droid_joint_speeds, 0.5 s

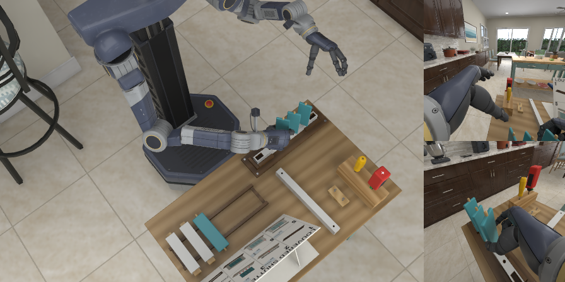R joints 4 42 -47 66 67 -56 6, 502 143 167, -38 54 -75, 81 59 2, 29, tips 15 17 124, 14 77 125, 6 45 62, -10 43 56, -22 42 51. L joints 94 34 -66 120 53 -53 30, 499 323 362, 63 -46 -63, -77 -45 -44, 96, tips 15 12 123, 21 -106 124, 4 -106 125, -13 -107 122, -28 -104 102. Torso joints 611. Base. Camera 1029 -437 1779, -37 20 -91, 62 78 -8

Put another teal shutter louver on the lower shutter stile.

[-0.02, -0.01, 0.01, -0.02, 0.01, 0.03, 0.04, 0.85, 0.000, 0.000, 0.000, 0.000, 0.000, 0.000, 0.000, 0.000, 0.000, 0.000, 0.000, 0.000, 0.000, 0.000, 0.000, 0.00, 0.00, 0.00, 0.00, 0.00, 0.00, 0.00, 0.00, 0.000, 0.000, 0.000, 0.000, 0.000, 0.000, 0.000, 0.000, 0.000, 0.000, 0.000, 0.000, 0.000, 0.000, 0.000, 0.000, 0.000, 0.000, 0.000]
